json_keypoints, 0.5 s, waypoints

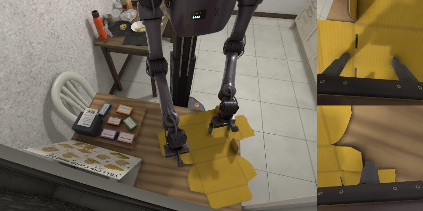R 559 -214 41, 7 1 -100, 3 -100 0, 0. L 455 63 16, 11 0 -99, 2 -100 0, 100. Base. Camera 804 -309 906, -55 6 -83, 18 98 -5
{"right": {"points": [550.8, -215.1, 160.4, 558.5, -204.4, 40.8, 559.1, -224.3, 40.7]}, "left": {"points": [442.7, 62.4, 134.9, 456.5, 2.7, 15.5, 454.2, 122.4, 15.5]}, "base": [0.0, 0.0, 0.000]}

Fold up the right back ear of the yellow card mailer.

{"right": {"points": [554.0, -215.2, 157.8, 561.7, -204.6, 38.1, 562.3, -224.5, 38.0]}, "left": {"points": [442.1, 62.3, 122.7, 456.1, 3.4, 3.0, 453.5, 123.3, 3.7]}, "base": [0.1, 0.0, 0.000]}
